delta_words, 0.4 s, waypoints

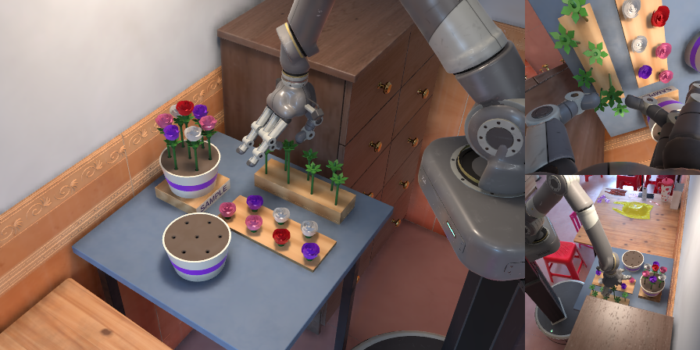R 64 876 1141, -4 100 -3, -85 -5 -52, 39, tips 0 -32 158, 30 124 158, 0 30 160, -30 117 164. Base. Camera 1827, 0 65 76, 100 0 0

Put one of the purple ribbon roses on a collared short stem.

R right 1 up 3 near 1 tipaway 0 open 6t500496500i500501500m500503500r500507494 B500500500
